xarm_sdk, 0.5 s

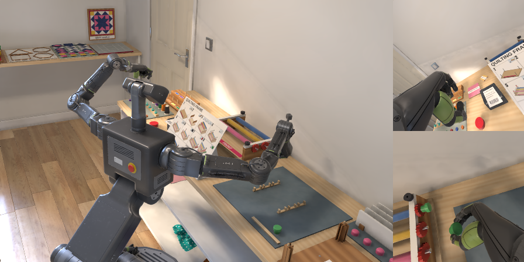R 595 -388 918, 19 68 -71, 46 -70 -55, 26, tips 15 26 124, 24 67 126, 7 67 125, -10 43 56, -22 41 51. L 441 359 1136, 40 -12 -91, -88 24 -42, 16, tips 17 -26 107, 17 -69 108, 6 -44 74, -10 -40 66, -22 -39 60. Base. Camera -1054 -1065 1857, 73 52 -44, 60 -80 6
right.set_servo_cartesian([595.0, -388.0, 917.7, -142.2, -26.6, 14.5])
right.set_gripper_position(227)
right.move_thumb(15.0, 26.0, 124.4)
right.move_index(23.8, 66.6, 125.5)
right.move_middle(6.7, 66.7, 125.1)
right.move_ring(-9.9, 42.6, 55.9)
right.move_little(-21.6, 41.4, 50.7)
left.set_servo_cartesian([440.5, 358.5, 1136.0, -155.5, -0.3, -105.5])
left.set_gripper_position(138)
left.move_thumb(16.8, -25.8, 106.6)
left.move_index(16.9, -68.9, 108.1)
left.move_middle(6.4, -43.8, 73.8)
left.move_ring(-9.9, -40.4, 66.0)
left.move_little(-21.6, -39.1, 59.9)
base.move(0.0, 0.0, 0.0)

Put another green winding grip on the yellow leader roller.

right.set_servo_cartesian([618.1, -374.4, 901.4, -116.6, -32.8, -3.9])
right.set_gripper_position(99)
right.move_thumb(17.8, 49.0, 117.4)
right.move_index(21.8, 53.8, 121.6)
right.move_middle(6.2, 55.9, 121.2)
right.move_ring(-10.4, 42.1, 56.5)
right.move_little(-20.8, 40.6, 51.3)
left.set_servo_cartesian([440.6, 358.6, 1136.0, -155.5, -0.3, -105.5])
left.move_thumb(16.7, -25.8, 106.6)
left.move_index(17.0, -68.6, 108.2)
left.move_middle(6.5, -43.9, 73.9)
left.move_ring(-10.0, -39.7, 65.7)
left.move_little(-20.6, -39.1, 59.4)
